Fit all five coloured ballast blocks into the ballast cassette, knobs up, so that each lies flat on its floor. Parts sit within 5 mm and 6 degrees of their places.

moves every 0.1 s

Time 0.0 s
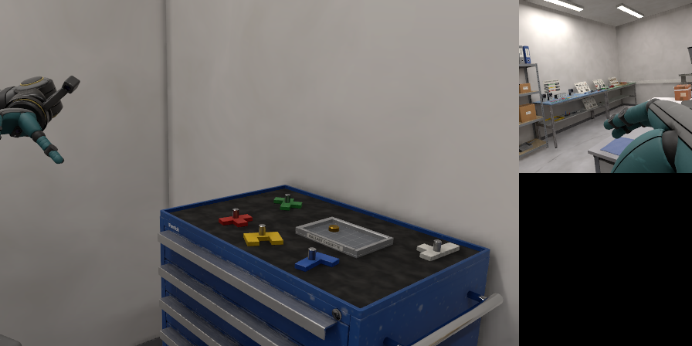C514 R420539422560551438445470422081t513490603i520589604m505590605e330548472

R501500500
hold
Ri501500500
Rm501500500
Ri502500500m502500500
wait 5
B503500498
B510501494
B521503487
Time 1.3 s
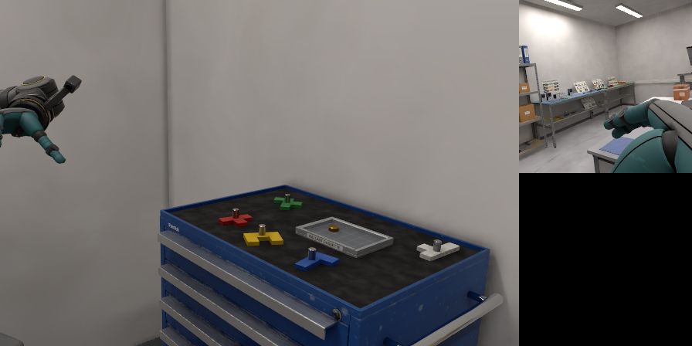C514 R421539423559551438445470422081t513490603i520589604m505590605e331548473

B533504480
B544504474
B553504469
B560505464
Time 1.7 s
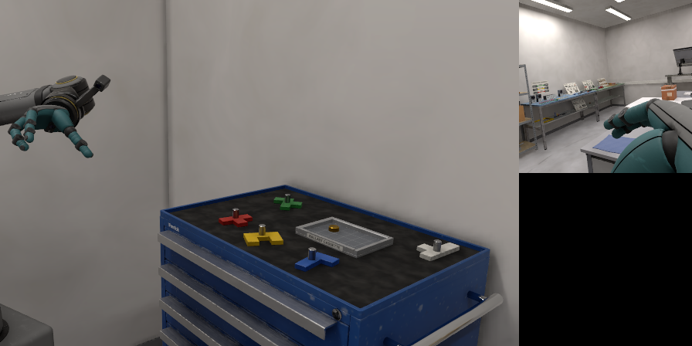C514 R428539435555551433439470427081t513490603i520589604m505590605e341548490

B565506461
B570506458
B573506456
B573506456
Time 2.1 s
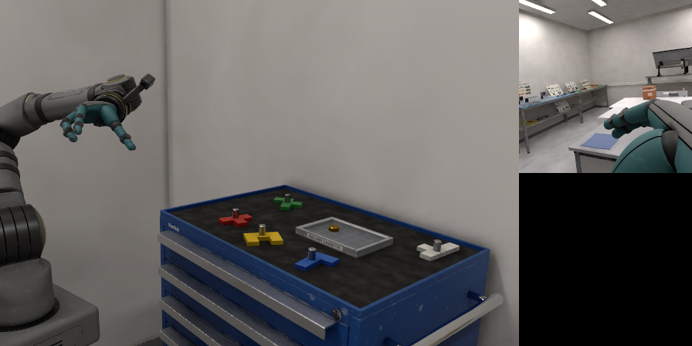C514 R440539453546551427431470435081t513490603i520589604m505590605e360548517

B571506457
B568506459
B564505462
B557505466
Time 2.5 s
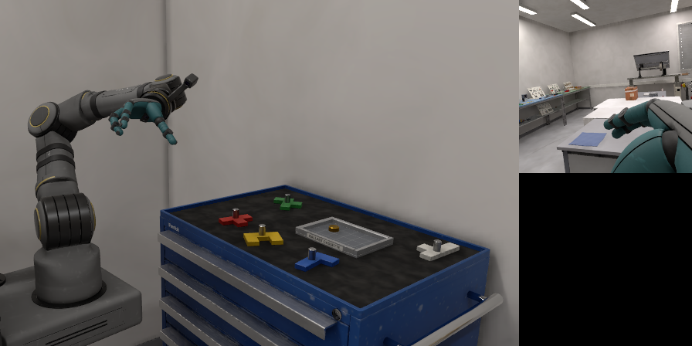C514 R454539469538551423424470443081t513490603i520589604m505590605e382548541

B548505471
B538504477
B528503483
B517502490
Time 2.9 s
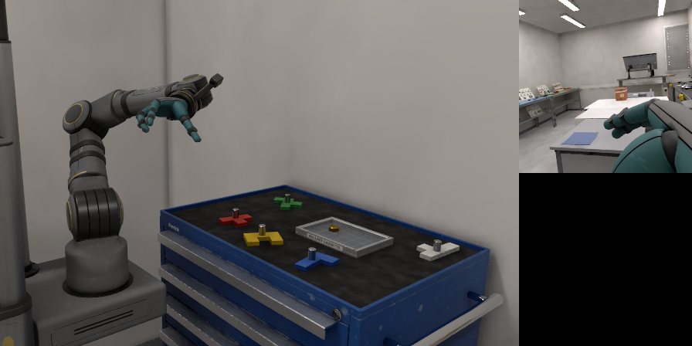C514 R463539476533551420420470448081t513490603i520589604m505590605e396548555

hold
hold
hold
hold
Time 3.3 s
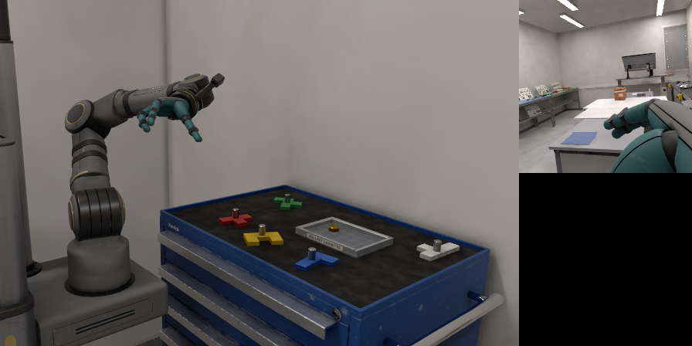C514 R463539476533551420420470448081t513490603i520589604m505590605e398548556

hold
R503504507500497503500t500504501i500493501m500496500
R506509514501494505500t500509501i500487501m500490500
R509515524502489509500t500511501i500486501m500488500
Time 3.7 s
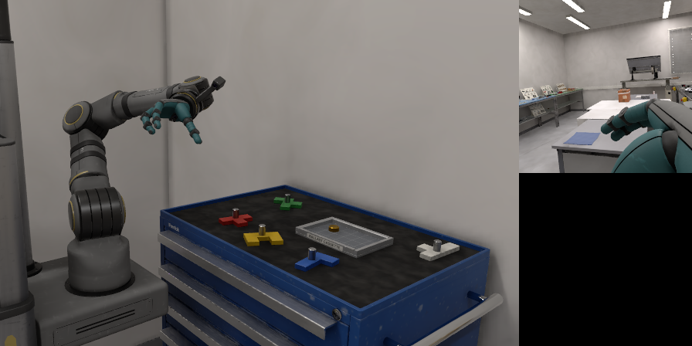C514 R463541479534552422424467444073t513496605i520579606m505583605e396549556

R511520531502486511500t500513500i500489500m500488500
R513523537502484513500t500511500i500489500m500488500
R514525539503483514500t500511500i500489500m500488500
R515525540503482515500t500513500i500489500m500488500
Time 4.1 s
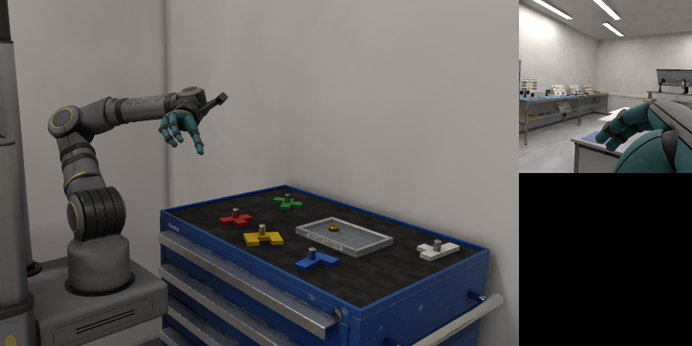C514 R467549492540559430441458431046t513509605i520566606m505569605e388551554

R515525540504482515500t500512500i500495500m500489500
R515525541503482515500t500503500i500495500m500495500
R515526541504482515500t500503500m500496500
R516526541503482515500
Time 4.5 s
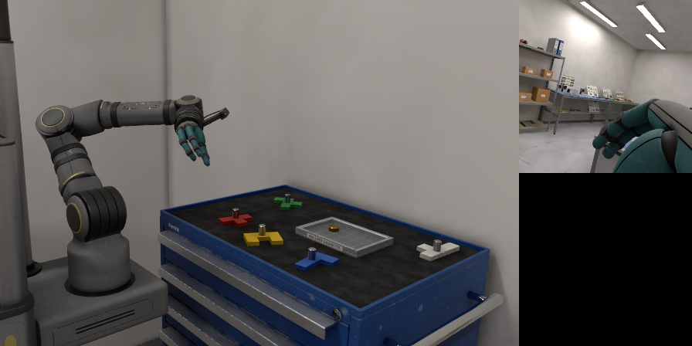C514 R472558507542569441466452420031t513516605i520560606m505561605e382551550

R516526540503482515500t500508499i500495499m500496499
R516525540503481515500t500501500i500499500m500499500
R515525540504481515500t500501500i500501500
R515526540504481515500m500501500
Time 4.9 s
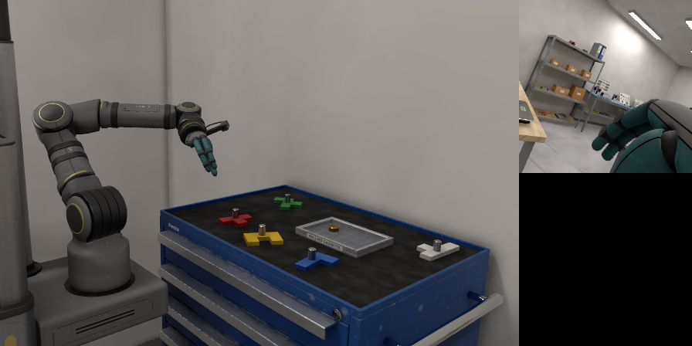C514 R476567521541578452493450414027t513519604i520559605m505559605e381548546

R516526541504482514500m500501500
R516526541503482515500
R516525541503482515500
R516525540503482515500
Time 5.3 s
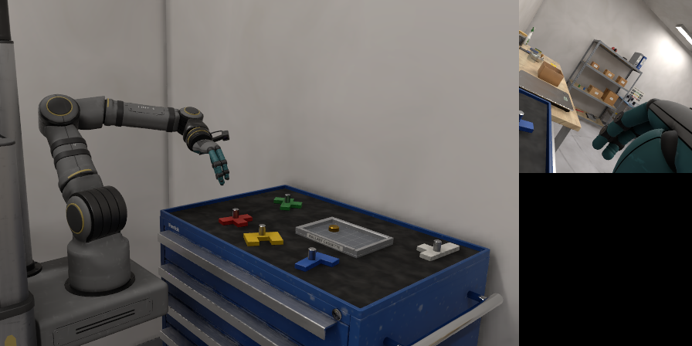C514 R481576536535585462520453414028t513519605i520560606m505560605e384544544

R516526540503482515500
R517526540504482514500
R517526540504482514500
R516524538504482514500
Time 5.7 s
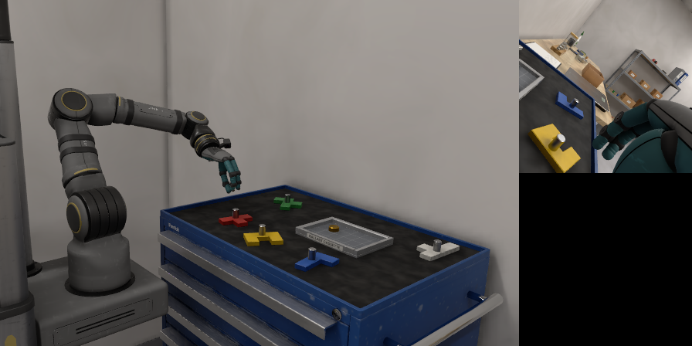C514 R485586550527592471545462419028t513519605i520560606m505560605e391540544

R514522534503484513500
R512517527502487510500
R509512520502490507500
R506507512
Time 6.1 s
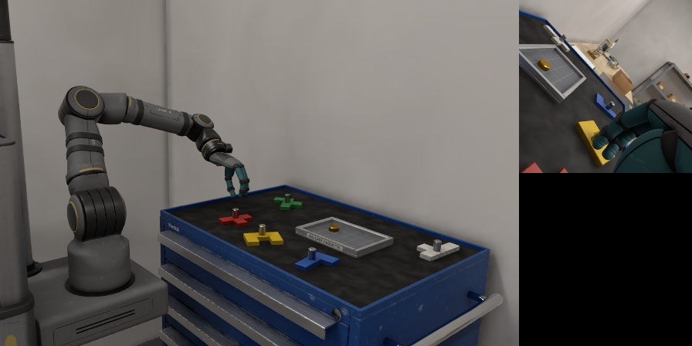C514 R488592560520595476561469427028t513519605i520560606m505560605e397539546

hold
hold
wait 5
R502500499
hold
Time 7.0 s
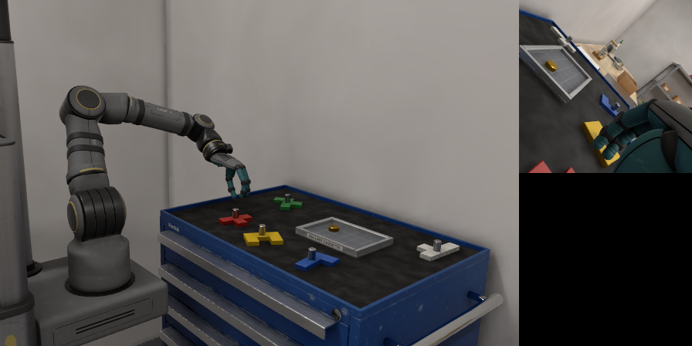C514 R489592561520595477562470427028t513519605i520560606m505560605e398539546

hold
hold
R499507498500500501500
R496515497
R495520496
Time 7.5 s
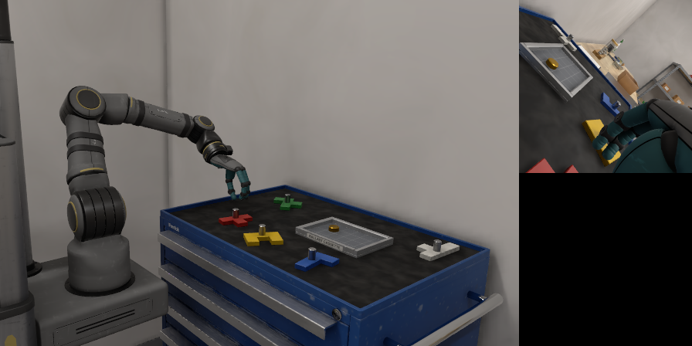C514 R488594560519596477562470427028t513519605i520560606m505560605e397539546

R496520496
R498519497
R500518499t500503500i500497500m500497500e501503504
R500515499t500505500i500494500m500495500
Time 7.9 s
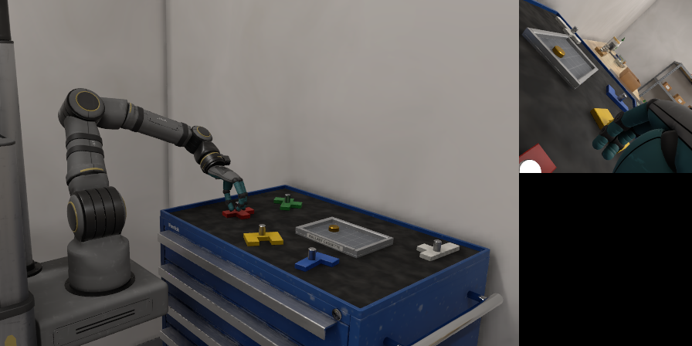C514 R487601559519596477562470427027t513520605i520559606m505559605e396540548

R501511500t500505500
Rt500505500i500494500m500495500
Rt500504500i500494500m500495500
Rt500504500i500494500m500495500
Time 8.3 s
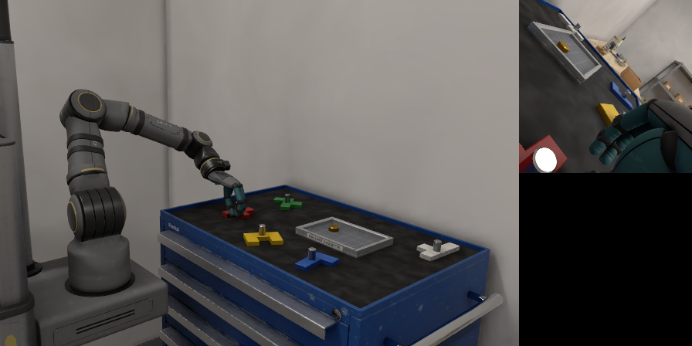C514 R487604560519596477562470427014t513526605i520552606m505553605e397541549

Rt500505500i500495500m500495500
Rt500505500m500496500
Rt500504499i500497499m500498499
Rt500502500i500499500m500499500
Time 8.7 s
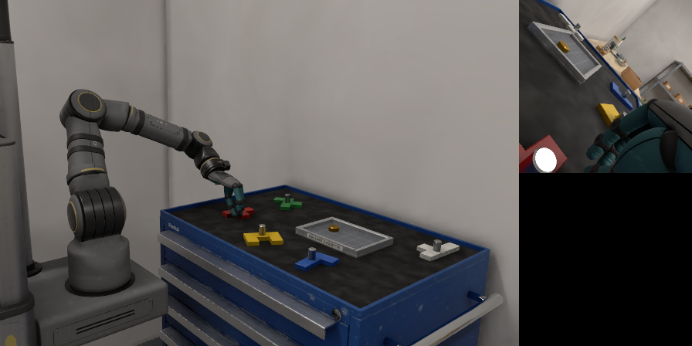C514 R487604560519596477562471427003t513531604i520546605m505548605e397541549

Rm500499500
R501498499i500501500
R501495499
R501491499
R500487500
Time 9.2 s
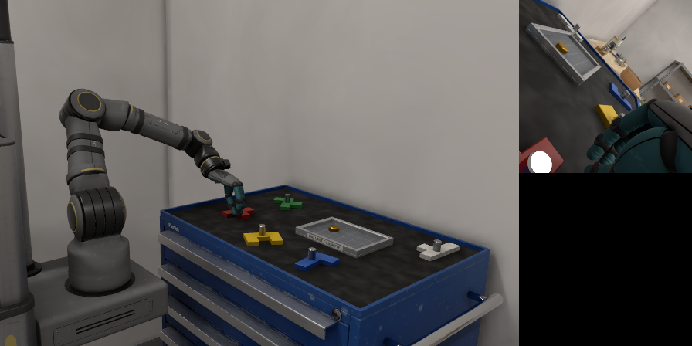C514 R487602559519596477562471427003t513531605i520547605m505547605e397540548

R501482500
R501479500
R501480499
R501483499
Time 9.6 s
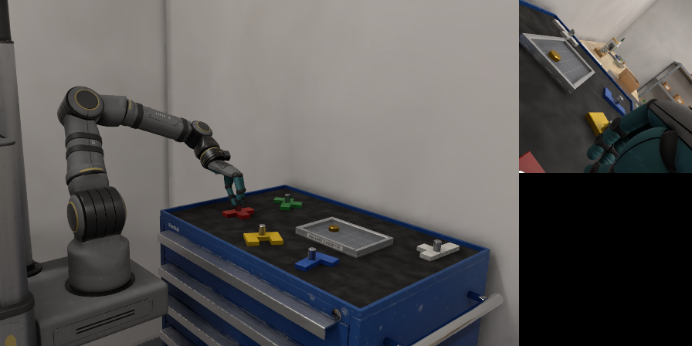C514 R487596560519596478562471427003t513531605i520547605m505547605e397539546

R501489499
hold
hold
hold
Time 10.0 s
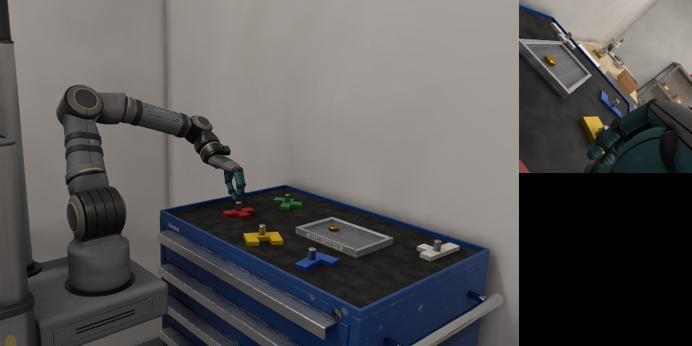C514 R487593559519596477562471427003t513531605i520547605m505547605e396538545

R501498506500499500500t500497500i500503500m500503500
R502497512500498500500t500492500i500508500m500509500
R503499522500496500500t500488500i500512500m500512500
R504503528500495500500
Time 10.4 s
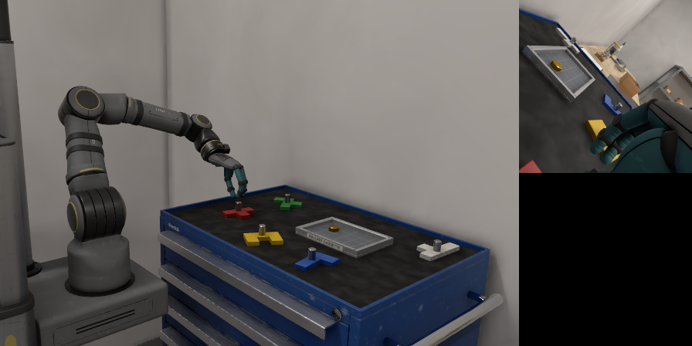C514 R487593564520596478564470429020t513523605i520556605m505556605e397539546

R504507530500495500500
R504510528500495499500
R503511521e505507510
R502511514500497500500
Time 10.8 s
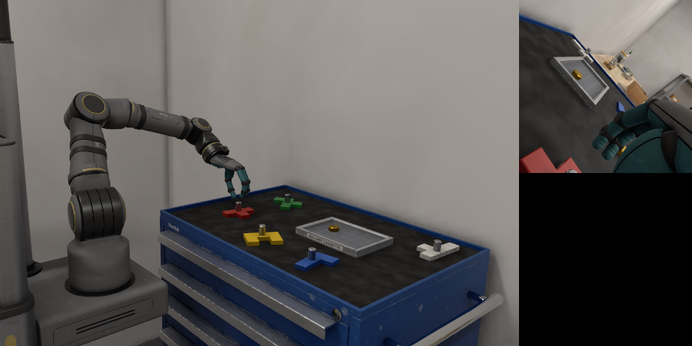C514 R488596573522595478567469433027t513519605i520559605m505559605e398543551

R502507507
hold
hold
hold
R500505499
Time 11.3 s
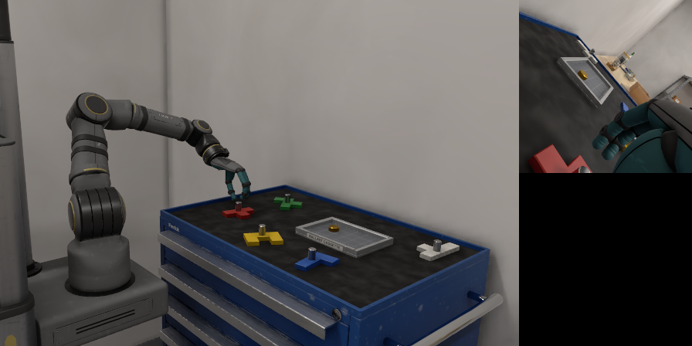C514 R488597575521595479568470433027t513519605i520559605m505559605e399543552

R500510499
R500514499
R501514499t500504500i500498500m500498500
R501512499t500506500i500495500m500495500
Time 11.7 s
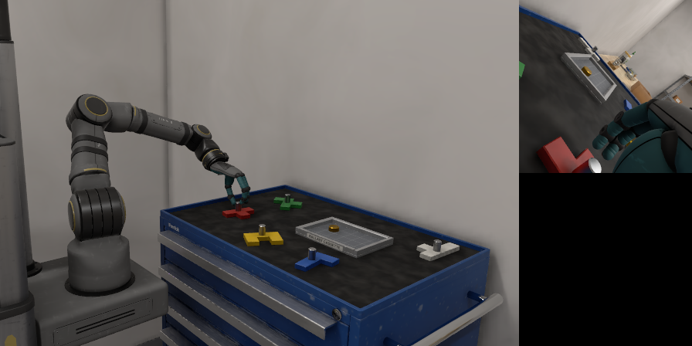C514 R488601575521595479568470433027t513520605i520559605m505559605e399544553

R501509499
Rt500505500i500495500m500495500
Rt500505500i500495500m500495500
Rt500499500i500495500m500495500
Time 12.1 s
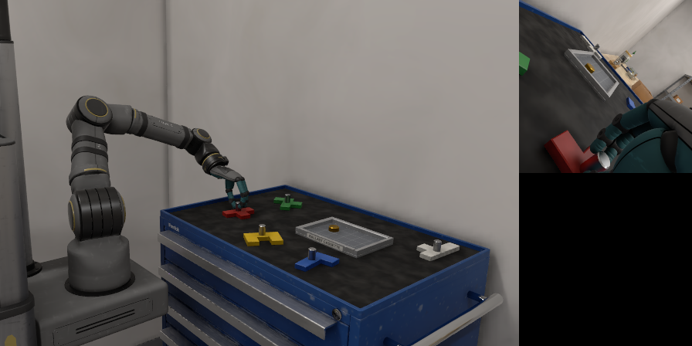C514 R488603575521595479568470434015t513526605i520553605m505553605e399545554

Ri500495500m500495500
Rt500503499i500499499m500499499
Rt501511497i499497499m500497498
Rt501518495i499494498m500494497
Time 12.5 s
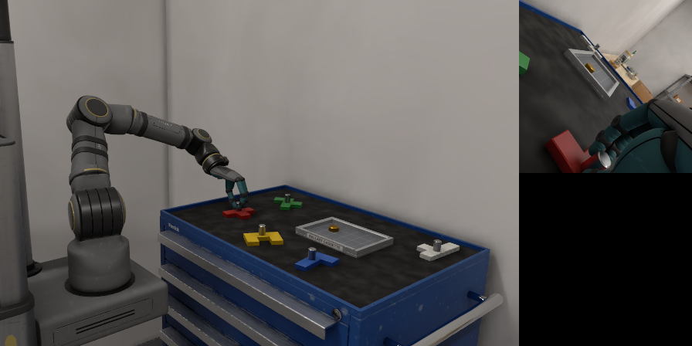C514 R488604575521595479568470433011t513528604i520551605m505551605e399545554

Rt501518494i498492497m500492496
R501498499
R501495499i498491497m499491496
R501490499
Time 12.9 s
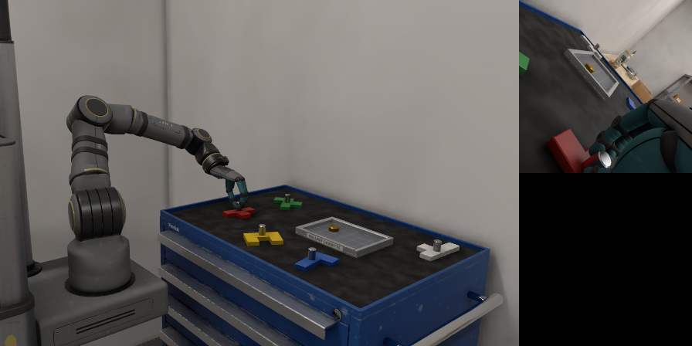C514 R488603574521595479568470433009t513529604i519550605m505551605e399545554

R501486500
R501481500
R501477500
R501477499
